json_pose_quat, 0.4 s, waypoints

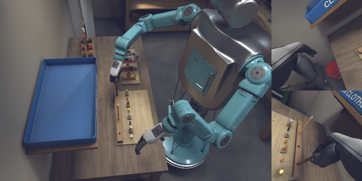R 499 -232 174, 0 0 -100, 81 59 0, 0, tips 15 35 124, 17 56 125, 6 43 72. L 537 247 293, 0 0 -100, -100 0 0, 96, tips 15 12 123, 21 -106 124, 4 -106 125. Base. Camera 782 552 1104, -30 -56 -77, -90 43 4
{"right": {"position": [0.499, -0.232, 0.174], "rotation": [0.001, 0.454, 0.891, 0.000], "gripper": 0.000, "thumb": [0.015, 0.035, 0.124], "index": [0.017, 0.056, 0.125], "middle": [0.006, 0.043, 0.072]}, "left": {"position": [0.537, 0.247, 0.293], "rotation": [0.000, 0.707, -0.707, -0.002], "gripper": 0.096, "thumb": [0.015, 0.012, 0.123], "index": [0.021, -0.106, 0.124], "middle": [0.004, -0.106, 0.125]}, "base": [0.000, 0.000, 0.000]}

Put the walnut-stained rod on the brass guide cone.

{"right": {"position": [0.499, -0.232, 0.183], "thumb": [0.016, 0.045, 0.121], "index": [0.017, 0.047, 0.122], "middle": [0.006, 0.043, 0.067]}}
